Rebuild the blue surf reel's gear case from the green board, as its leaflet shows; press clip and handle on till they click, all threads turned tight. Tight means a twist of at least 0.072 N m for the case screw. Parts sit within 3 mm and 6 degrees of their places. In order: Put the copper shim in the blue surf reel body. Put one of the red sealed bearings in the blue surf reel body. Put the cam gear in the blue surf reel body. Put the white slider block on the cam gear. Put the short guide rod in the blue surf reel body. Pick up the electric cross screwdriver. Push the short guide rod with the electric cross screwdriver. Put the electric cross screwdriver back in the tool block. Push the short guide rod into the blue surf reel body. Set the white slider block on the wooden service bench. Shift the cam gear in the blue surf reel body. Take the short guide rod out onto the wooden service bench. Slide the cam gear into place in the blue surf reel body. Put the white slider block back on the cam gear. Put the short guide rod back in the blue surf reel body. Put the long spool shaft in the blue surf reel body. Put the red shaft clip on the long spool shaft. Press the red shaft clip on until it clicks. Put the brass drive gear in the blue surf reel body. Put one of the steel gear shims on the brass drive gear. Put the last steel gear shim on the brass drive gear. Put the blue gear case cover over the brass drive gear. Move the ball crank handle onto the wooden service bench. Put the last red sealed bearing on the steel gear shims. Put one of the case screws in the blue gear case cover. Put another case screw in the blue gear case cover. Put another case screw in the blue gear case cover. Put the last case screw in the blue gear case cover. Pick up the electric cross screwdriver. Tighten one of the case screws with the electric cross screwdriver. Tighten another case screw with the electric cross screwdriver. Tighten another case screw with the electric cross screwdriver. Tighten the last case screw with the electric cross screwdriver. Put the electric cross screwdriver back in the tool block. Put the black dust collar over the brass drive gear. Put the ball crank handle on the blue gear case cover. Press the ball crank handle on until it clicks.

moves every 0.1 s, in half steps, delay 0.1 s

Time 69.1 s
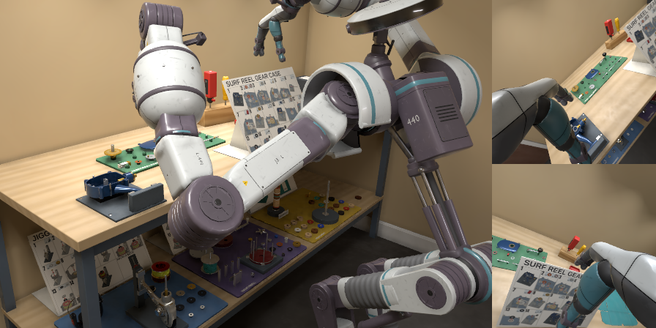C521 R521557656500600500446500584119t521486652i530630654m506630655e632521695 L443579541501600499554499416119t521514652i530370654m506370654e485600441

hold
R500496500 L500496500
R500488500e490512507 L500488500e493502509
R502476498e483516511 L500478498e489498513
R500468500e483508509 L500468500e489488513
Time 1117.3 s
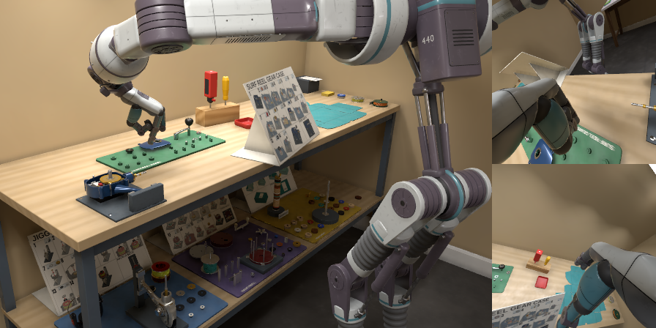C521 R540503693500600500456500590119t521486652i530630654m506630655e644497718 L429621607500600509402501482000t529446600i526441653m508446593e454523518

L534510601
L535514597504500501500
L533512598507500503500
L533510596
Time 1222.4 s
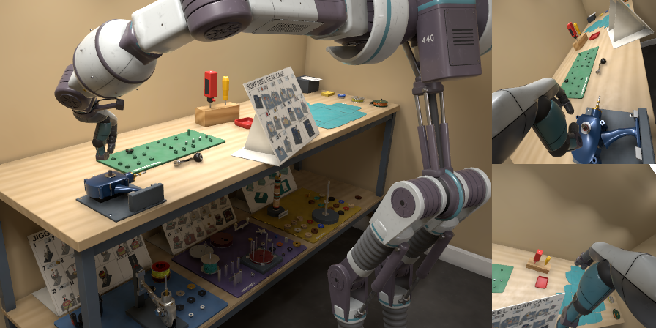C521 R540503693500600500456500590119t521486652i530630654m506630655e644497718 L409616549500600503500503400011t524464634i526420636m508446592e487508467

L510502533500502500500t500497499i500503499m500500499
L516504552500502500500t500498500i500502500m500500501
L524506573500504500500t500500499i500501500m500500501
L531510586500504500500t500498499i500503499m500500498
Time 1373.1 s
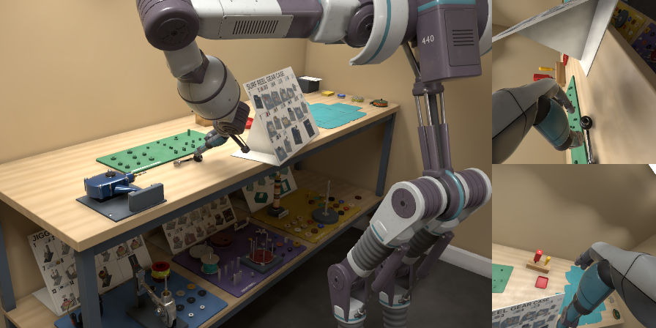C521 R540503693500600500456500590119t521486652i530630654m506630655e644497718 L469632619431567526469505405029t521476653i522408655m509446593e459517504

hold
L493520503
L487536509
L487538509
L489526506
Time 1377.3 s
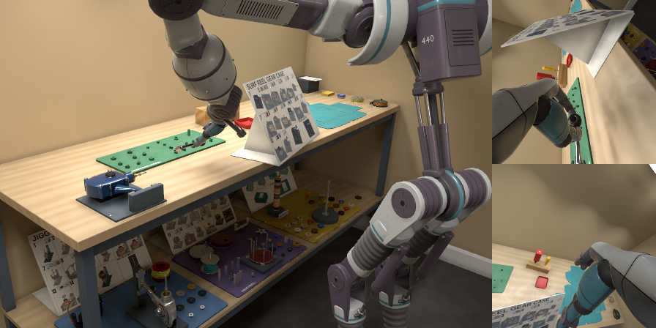C521 R540503693500600500456500590119t521486652i530630654m506630655e644497718 L468623611442578524468506405014t521466653i523419654m509444579e465495498

L478482449492504477500
L474482448492504477500
L469482447492502477500
L467482445489502476500
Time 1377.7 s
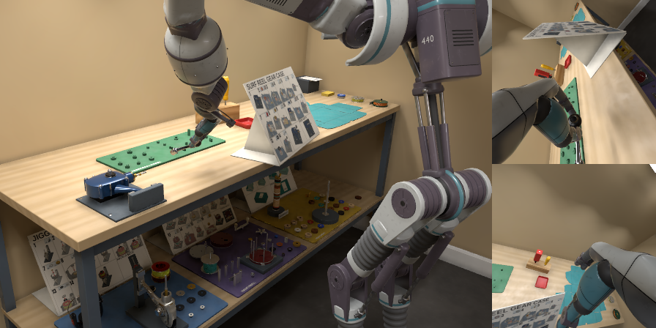C521 R540503693500600500456500590119t521486652i530630654m506630655e644497718 L465620601454586521467505406014t521466653i523419654m509444579e471486492

L463482444489504476500
L461482446489504476500e541514439
L460482449489502476500e532514455
L458482449490502478500e523512471
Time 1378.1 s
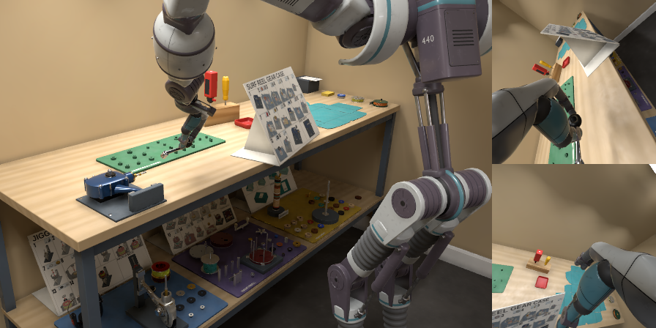C521 R540503693500600500456500590119t521486652i530630654m506630655e645497718 L458616589470594515465504406014t521466653i523419654m509444579e481485480

L456484449489502476500e517520474
L452482452489504476500
L450484453489504476500
L451486456489502476500
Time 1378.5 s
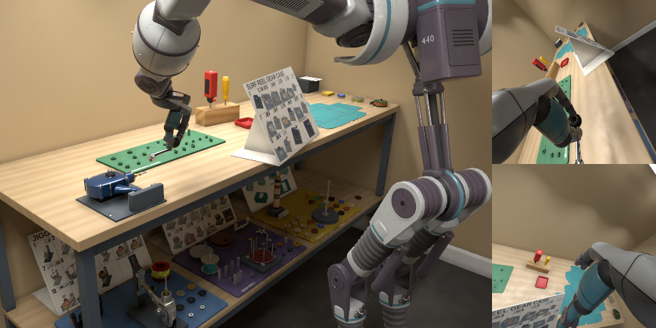C521 R540503693499600500456500590119t521486652i530630654m506630655e644497718 L449612578488599508463503407014t521466653i523419654m509444579e485489474

L450486461488502478500
L450488465488504478500
L451488469488504480500
L450490473488504480500
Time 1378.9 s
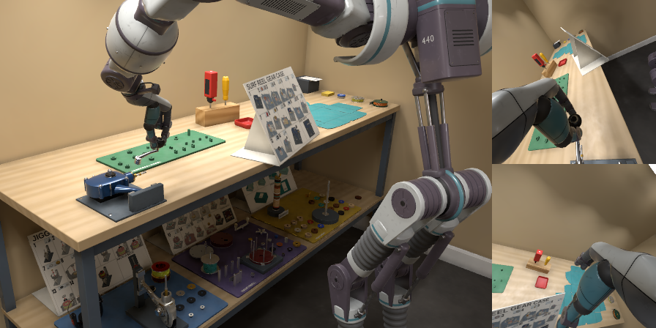C521 R540503693500600500456500590119t521486652i530630654m506630655e644497718 L439609567507600500461502408014t521466653i523419654m509444579e481493477

L450492475488502480500
L452494481490502480500
L453496487490502481500
L455498498491504483500
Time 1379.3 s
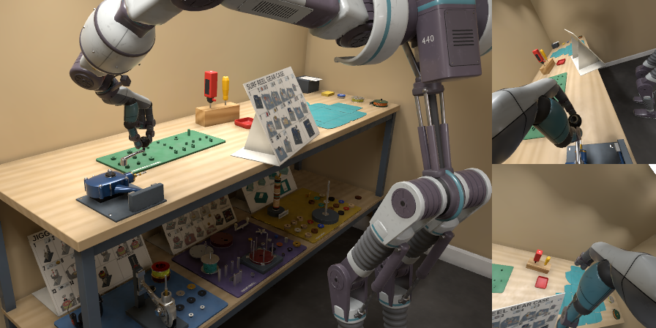C521 R540503693500600500456500590119t521486652i530630654m506630655e644497718 L429607561522597492460502408014t521466653i523419654m509444579e474498483

L460502506491504485500
L471502510492502491500
L483502507495500495500
L493500505
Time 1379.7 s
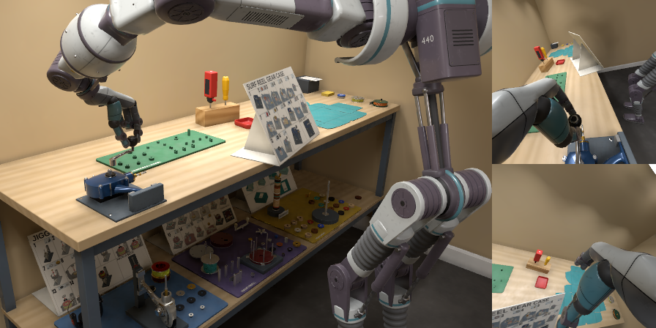C521 R540503693500600500456500590119t521486652i530630654m506630655e644497718 L422607562530594487458501409014t521466653i523419654m509444579e469503489

hold
L498500500
hold
hold
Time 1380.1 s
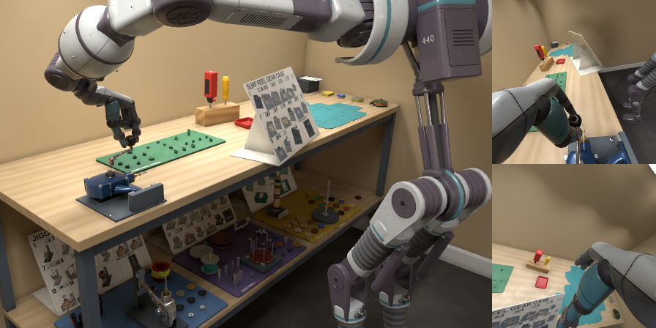C521 R540503693500600500456500590119t521486652i530630654m506630655e644497718 L421607562531594486458501409014t521466653i523419654m509444579e468504490

hold
hold
hold
L498506500498502500500
L496514499
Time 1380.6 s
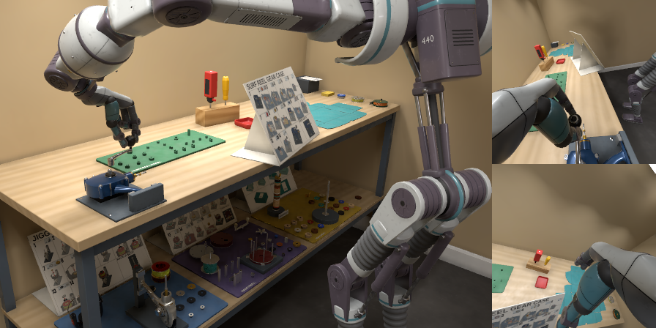C521 R540503693500600500456500590119t521486652i530630654m506630655e644497718 L421607562531594486458501409014t521466653i523419654m509444579e468504490

L496516499
L498514500
L500512502
L502510500
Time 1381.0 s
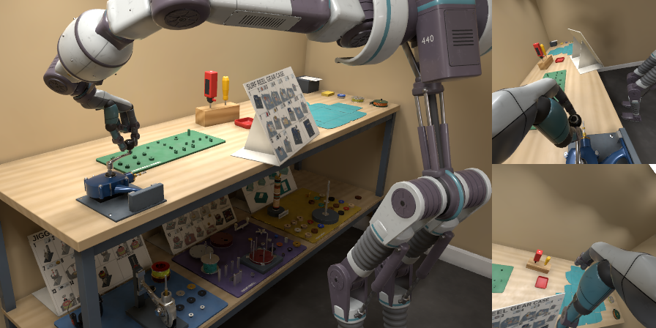C521 R540503693500600500456500590119t521486652i530630654m506630655e644497718 L420610562531594485458500409014t521466653i523419654m509444579e467506492

L502506500
L500504500
L500504500
hold
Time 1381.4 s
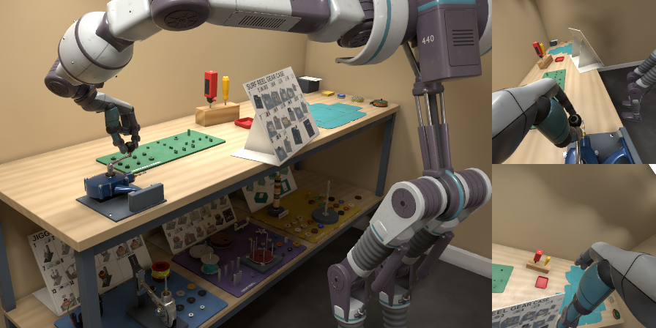C521 R540503693500600500456500590119t521486652i530630654m506630655e644497718 L420611562531594485458500409014t521466653i523419654m509444579e467506492

hold
hold
hold
hold
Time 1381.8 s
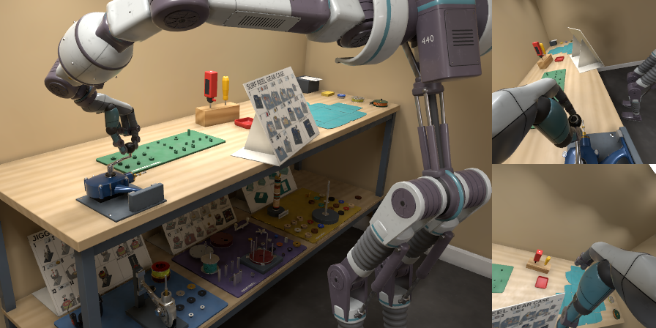C521 R540503693500600500456500590119t521486652i530630654m506630655e644497718 L420612562531594485458500409014t521466653i523419654m509444579e467507492

hold
L500502500
L500504500
L500506500
hold
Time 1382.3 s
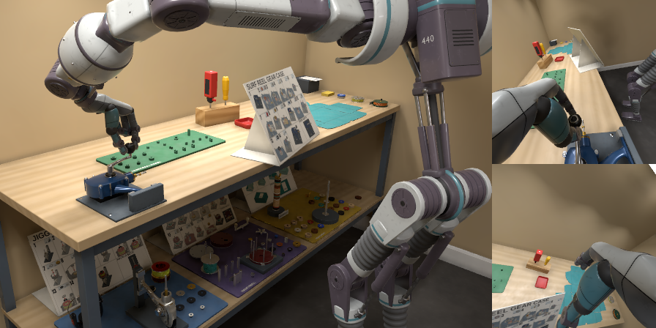C521 R540503693500600500456500590119t521486652i530630654m506630655e644497718 L420612562531594485458500409014t521466653i523419654m509444579e466507492

L500502500
hold
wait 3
L500502500
L500504500
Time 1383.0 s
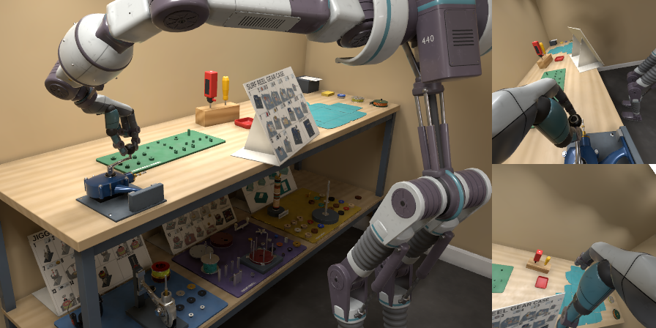C521 R540503693500600500456500590119t521486652i530630654m506630655e644497718 L420613562531594485458500409014t521466653i523419654m509444579e466507493

hold
hold
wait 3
L500502500
hold
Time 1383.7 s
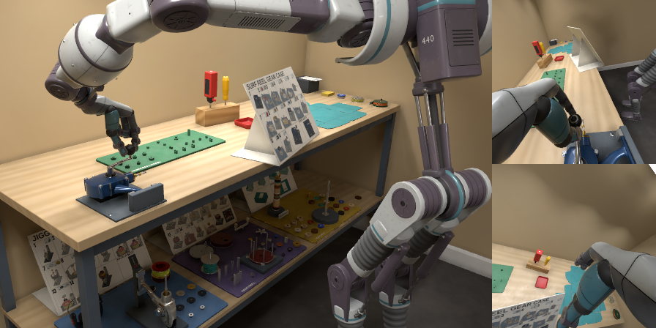C521 R540503693500600500456500590119t521486652i530630654m506630655e644497718 L420613562531594485458500409014t521466653i523419654m509444579e466507493

hold
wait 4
Lt501492499i501507499
Lt501500500i500501500
Lt500501500i500499500
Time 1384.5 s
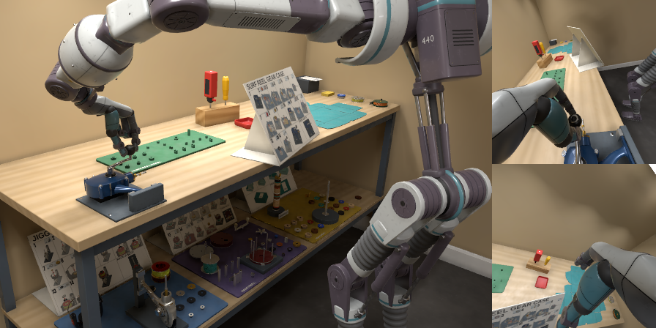C521 R540503693500600500456500590119t521486652i530630654m506630655e644497718 L420614562531594485458500409015t521466653i523418655m509444579e466507493

hold
Lt500501500
Li500499500
Lt500505500i499495500m500500501
Lt500507500i499492500m500501506
Lt500506500m500502509
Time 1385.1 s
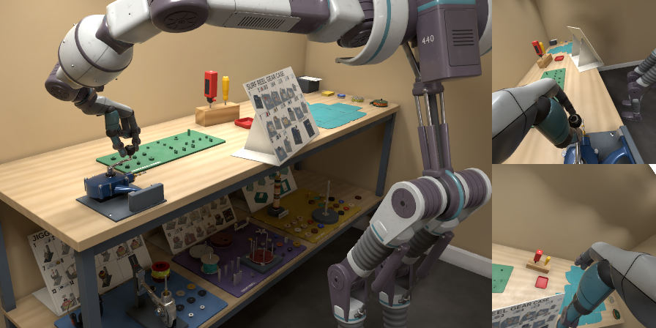C521 R540503693500600500456500590119t521486652i530630654m506630655e644497718 L420614562531594485458500409019t521469653i523415654m509444579e466507493

Lt500503500i500497500m500502509
Lm500500507
Lm500499505
L500498500m500499504
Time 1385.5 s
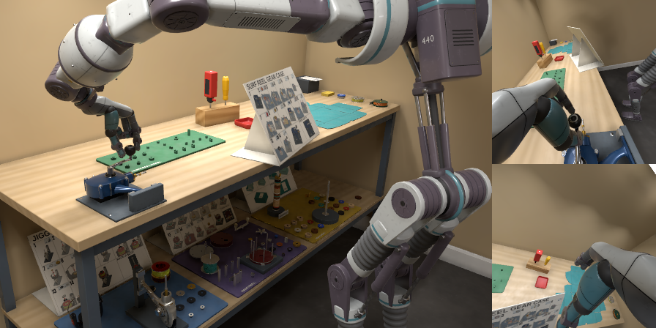C521 R540503693500600500456500590119t521486652i530630654m506630655e644497718 L420614562531594485458500409026t521475653i522409654m509446589e466507493

L498492500
L496482501
L496472503
L494464503
